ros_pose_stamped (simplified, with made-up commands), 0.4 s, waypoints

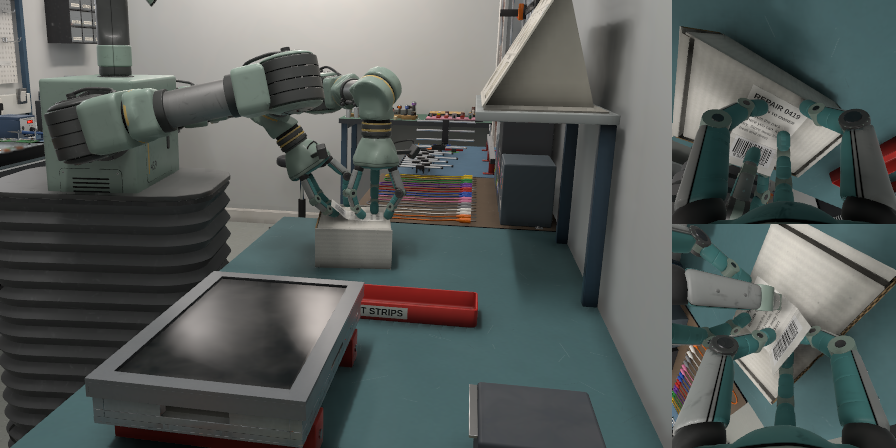R 459 27 97, 57 -1 -82, -82 -5 -57, 19, tips 0 -19 146, 17 10 146, -10 9 144. L 534 18 92, 1 0 -100, 88 -47 1, 42, tips 0 29 147, 25 -15 147, -24 -15 147. Base. Camera 546 -1360 404, -6 97 -24, 100 7 1
right_pose: {position: {x: 0.4585, y: 0.0271, z: 0.0973}, orientation: {x: -0.689, y: 0.659, z: -0.220, w: 0.204}}
right_gripper: {position: 0.0187}
right_thumb: {thumb_x: 0.0000, thumb_y: -0.0191, thumb_z: 0.1463}
right_index: {index_x: 0.0167, index_y: 0.0099, index_z: 0.1461}
right_middle: {middle_x: -0.0098, middle_y: 0.0094, middle_z: 0.1442}
left_pose: {position: {x: 0.5341, y: 0.0179, z: 0.0923}, orientation: {x: 0.857, y: 0.515, z: 0.002, w: 0.002}}
left_gripper: {position: 0.0419}
left_thumb: {thumb_x: 0.0000, thumb_y: 0.0289, thumb_z: 0.1467}
left_index: {index_x: 0.0254, index_y: -0.0146, index_z: 0.1466}
left_middle: {middle_x: -0.0245, middle_y: -0.0148, middle_z: 0.1465}
base: {forward: 0.0000, left: 0.0000, turn_left: 0.000}

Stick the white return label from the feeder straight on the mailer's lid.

right_pose: {position: {x: 0.4582, y: 0.0298, z: 0.0980}, orientation: {x: -0.691, y: 0.658, z: -0.219, w: 0.205}}
right_gripper: {position: 0.0287}
right_thumb: {thumb_x: 0.0000, thumb_y: -0.0213, thumb_z: 0.1466}
right_index: {index_x: 0.0196, index_y: 0.0114, index_z: 0.1466}
right_middle: {middle_x: -0.0200, middle_y: 0.0110, middle_z: 0.1465}
left_pose: {position: {x: 0.5337, y: 0.0188, z: 0.0804}, orientation: {x: 0.857, y: 0.515, z: -0.001, w: 0.000}}
left_gripper: {position: 0.0488}
left_thumb: {thumb_x: 0.0000, thumb_y: 0.0310, thumb_z: 0.1476}
left_index: {index_x: 0.0263, index_y: -0.0160, index_z: 0.1477}
left_middle: {middle_x: -0.0316, middle_y: -0.0147, middle_z: 0.1476}
base: {forward: 0.0000, left: -0.0001, turn_left: 0.000}
